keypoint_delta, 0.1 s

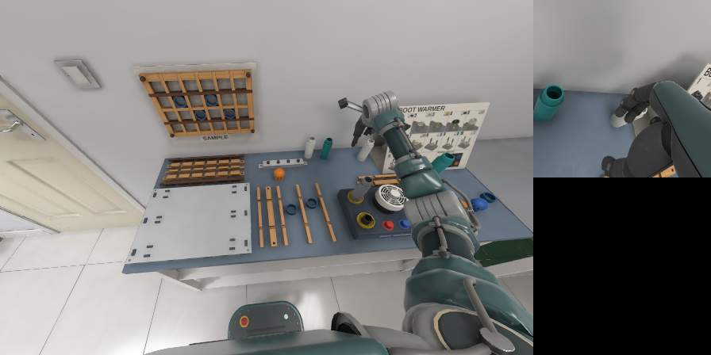R 363 472 577, 0 100 0, 50 1 86, 52, tips 15 13 124, 24 80 125, 6 80 125, -10 40 66, -22 39 60. Base. Camera 666, 0 78 62, 100 0 0

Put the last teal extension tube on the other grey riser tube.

R468521540498500502503500499t500500500i500501500m500501500r500500499l500500500 B500500500
